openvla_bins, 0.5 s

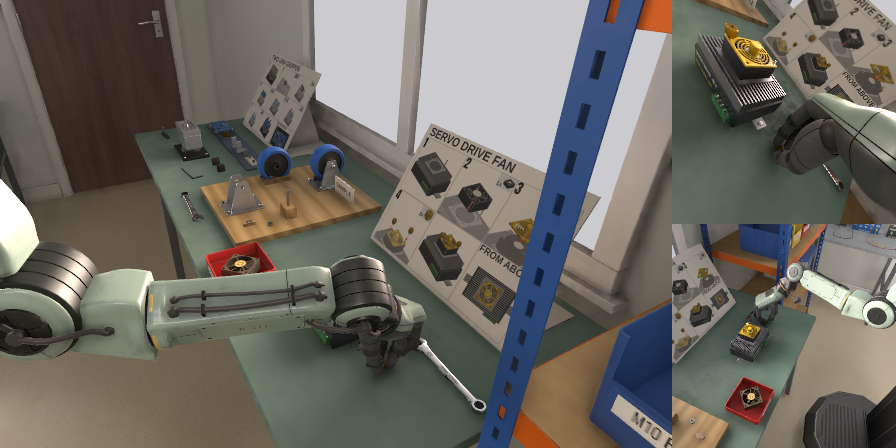R 76 222 756, 0 86 50, 54 -42 73, 6, tips 20 42 148, 30 67 150, 8 66 150, -13 48 73. Camera 592, 0 -86 -50

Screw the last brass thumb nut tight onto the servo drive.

128 119 123 128 128 128 0 128 128 128 128 128 128 128 128 128 128 129 126
